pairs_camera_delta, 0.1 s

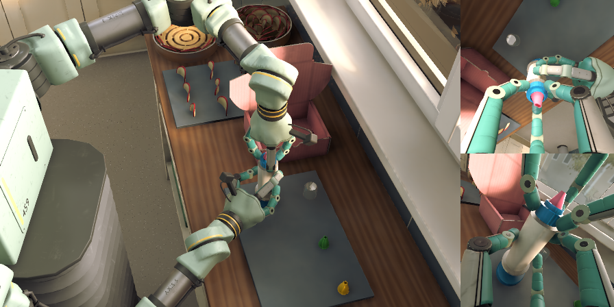R 93 60 1261, 59 -56 59, 81 44 -39, 48, tips 0 -41 147, 24 15 145, -24 14 145. L 87 12 1219, 3 64 76, -3 76 -64, 31, tips 0 21 146, 19 -12 147, -23 -14 146. Base. Camera 1839, 1 -67 -74

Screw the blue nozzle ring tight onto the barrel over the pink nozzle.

R: position x=+0 y=+0 z=+1 rotation rx=-0.1 ry=+0.0 rz=-0.1 grip=-15 thumb thumb_x=+0 thumb_y=+23 thumb_z=-6 index index_x=-4 index_y=-15 index_z=-4 middle middle_x=+1 middle_y=-13 middle_z=-3 | L: position x=-3 y=+1 z=+0 rotation rx=+0.7 ry=+24.9 rz=+30.0 grip=-15 thumb thumb_x=+0 thumb_y=-5 thumb_z=-2 index index_x=-7 index_y=+6 index_z=-4 middle middle_x=+6 middle_y=+5 middle_z=-2 | base forward=+0 left=+0 turn_left=+0.0
